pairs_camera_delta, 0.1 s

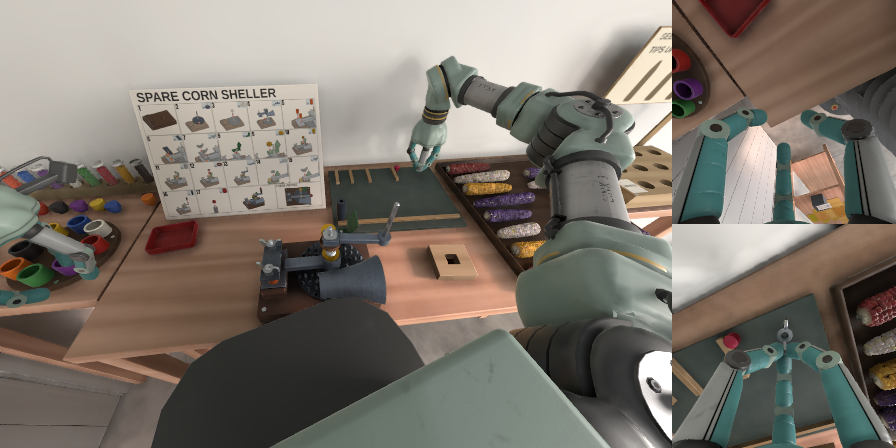R 259 -178 696, 5 63 78, 68 55 -48, 0, tips 0 -8 146, 7 5 147, -5 3 146. L -386 71 317, -1 67 74, 99 -8 8, 45, tips 0 30 146, 27 -15 147, -26 -16 146. Base. Head -22 47. Camera 430, 0 -68 -74

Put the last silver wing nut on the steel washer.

R: position x=-21 y=+0 z=-39 rotation rx=-1.1 ry=-10.2 rz=-11.7 thumb thumb_x=+0 thumb_y=+8 thumb_z=-4 index index_x=-10 index_y=-7 index_z=-6 middle middle_x=+7 middle_y=-4 middle_z=-4 | L: position x=+0 y=+0 z=+0 grip=+1 thumb thumb_x=+0 thumb_y=+0 thumb_z=+0 index index_x=+0 index_y=+0 index_z=+0 middle middle_x=+0 middle_y=+0 middle_z=+0 | base forward=+0 left=+0 turn_left=+0.0
